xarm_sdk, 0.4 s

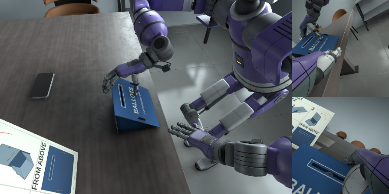R 555 -15 91, 38 13 -92, 92 -12 36, 96, tips 15 -13 122, 21 106 124, 4 106 125, -12 107 122. L 372 255 9, 5 -13 -99, -34 93 -14, 28, tips 56 -104 74, 27 -144 96, 4 -150 106, -18 -145 97. Base. Camera 641 478 600, -24 -63 -74, -94 34 2
right.set_servo_cartesian([555.3, -15.3, 90.9, 158.3, -9.5, 86.1])
right.set_gripper_position(850)
right.move_thumb(14.8, -12.7, 122.2)
right.move_index(21.1, 105.7, 124.2)
right.move_middle(4.0, 106.4, 125.3)
right.move_ring(-12.2, 106.9, 121.6)
left.set_servo_cartesian([371.5, 255.2, 8.7, -171.9, 0.2, -160.0])
left.set_gripper_position(250)
left.move_thumb(55.8, -103.7, 74.1)
left.move_index(26.7, -143.8, 96.4)
left.move_middle(4.5, -150.0, 106.3)
left.move_ring(-17.6, -145.3, 97.3)
base.move(0.0, 0.0, 0.0)

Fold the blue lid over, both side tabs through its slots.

right.set_servo_cartesian([557.0, -16.3, 86.3, 156.5, -9.2, 86.0])
right.move_thumb(15.9, -9.2, 123.2)
right.move_index(21.1, 105.6, 124.3)
right.move_middle(3.9, 106.3, 125.3)
left.set_servo_cartesian([371.3, 255.1, 7.7, -172.0, 0.2, -160.0])
left.move_thumb(56.2, -103.5, 74.1)
left.move_middle(4.5, -153.1, 102.2)
base.move(0.0, 0.1, 0.0)
